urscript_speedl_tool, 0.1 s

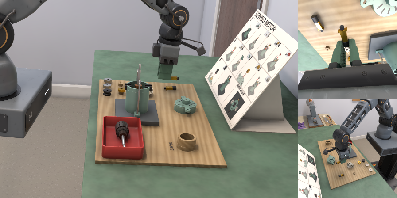R 93 524 1450, -6 100 -3, 8 -2 -100, 12. Base. Camera 1409, 3 39 92, 100 -8 0

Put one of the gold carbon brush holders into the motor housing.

speedl(in_tool([-0.155, 0.108, -0.128, -0.20, 0.23, -0.03]), a=5)
rq_move(255)
set_base([0.000, 0.000, 0.00])
